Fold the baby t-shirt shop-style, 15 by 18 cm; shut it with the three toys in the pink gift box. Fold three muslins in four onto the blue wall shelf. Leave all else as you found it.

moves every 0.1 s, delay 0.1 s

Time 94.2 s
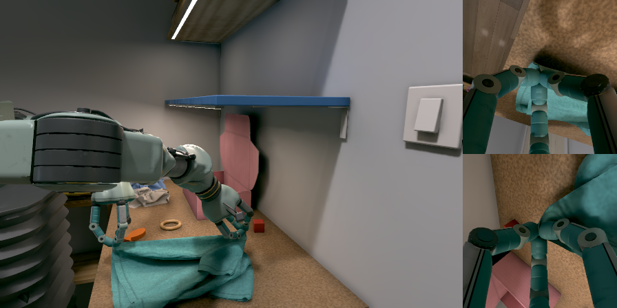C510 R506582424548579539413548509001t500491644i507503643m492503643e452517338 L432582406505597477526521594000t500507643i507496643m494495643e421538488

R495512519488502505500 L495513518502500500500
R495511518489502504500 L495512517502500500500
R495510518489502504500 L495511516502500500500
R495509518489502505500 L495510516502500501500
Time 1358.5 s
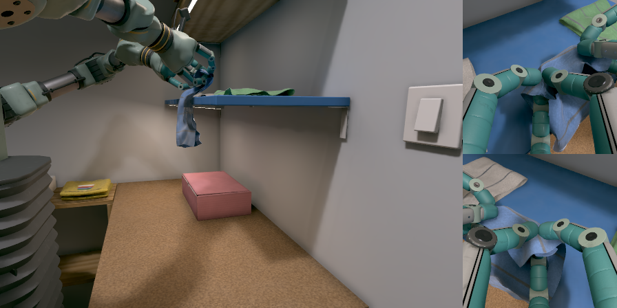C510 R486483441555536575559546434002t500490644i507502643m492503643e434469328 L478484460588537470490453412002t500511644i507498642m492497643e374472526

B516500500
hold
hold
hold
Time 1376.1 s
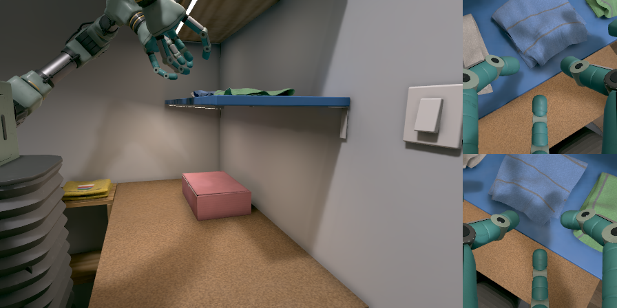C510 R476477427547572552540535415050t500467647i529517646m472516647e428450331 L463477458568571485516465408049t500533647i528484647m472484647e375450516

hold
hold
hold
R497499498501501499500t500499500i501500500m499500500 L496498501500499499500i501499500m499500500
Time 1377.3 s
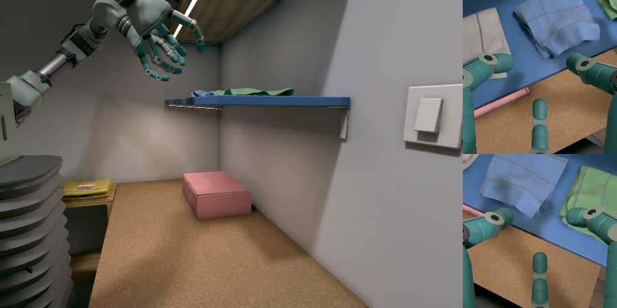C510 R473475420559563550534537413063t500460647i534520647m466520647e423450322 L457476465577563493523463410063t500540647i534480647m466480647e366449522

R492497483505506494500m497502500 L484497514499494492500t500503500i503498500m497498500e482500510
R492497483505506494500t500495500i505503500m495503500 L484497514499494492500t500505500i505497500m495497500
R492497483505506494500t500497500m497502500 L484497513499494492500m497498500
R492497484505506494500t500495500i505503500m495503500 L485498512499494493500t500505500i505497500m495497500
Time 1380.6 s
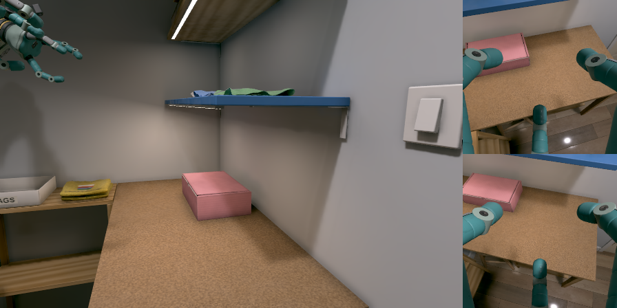C510 R408474388576545547526545414084t500450647i543525647m457525647e355452290 L386474457589546505528456415084t500550647i543475647m457475647e291452510

hold
hold
hold
hold
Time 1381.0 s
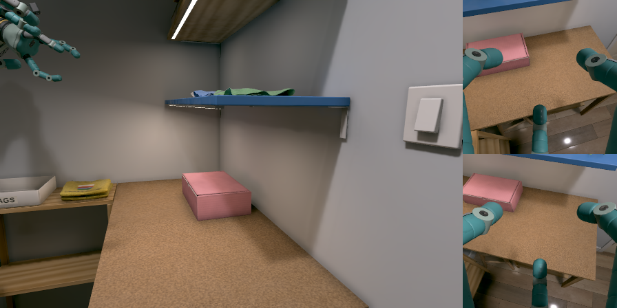C510 R406473387576545547526545415084t500450647i543525647m457525647e355452290 L384473456589545505527456415084t500550647i543475647m457475647e291451510

R499499500 L500499500
hold
hold
L497498499
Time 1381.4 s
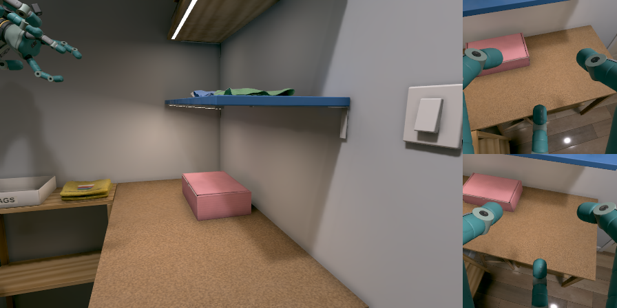C510 R406474387576545547526545414084t500450647i543525647m457525647e355452290 L385474456589545505528456415084t500550647i543475647m457475647e291451510

hold
R500499500
hold
hold
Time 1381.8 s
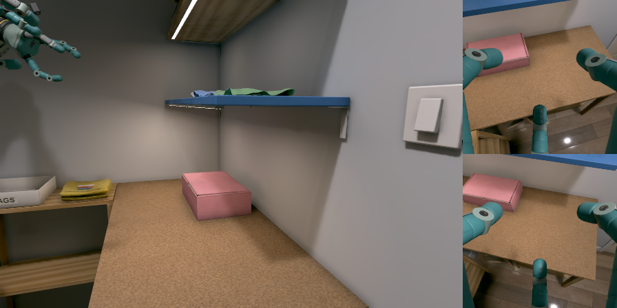C510 R406473387576545547526545414084t500450647i543525647m457525647e355452290 L384474456589545505528456415084t500550647i543475647m457475647e291451510

hold
hold
hold
hold
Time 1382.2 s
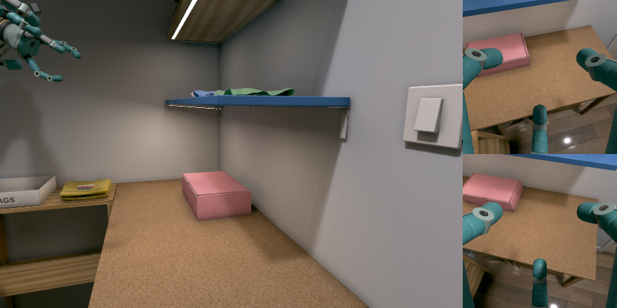C510 R406473387576545547526545414084t500450647i543525647m457525647e355452290 L384474456589545505528456415084t500550647i543475647m457475647e291451510

hold
hold
hold
hold
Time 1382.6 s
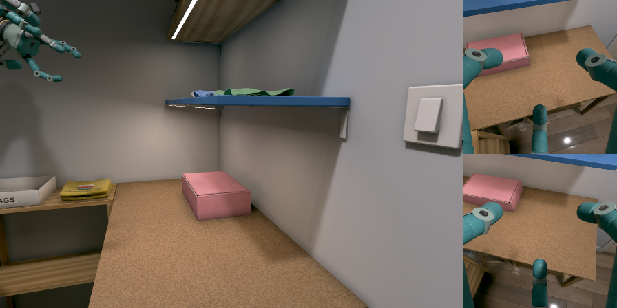C510 R406473387576545547526545414084t500450647i543525647m457525647e355452290 L384474456589545505528456415084t500550647i543475647m457475647e291451510

done
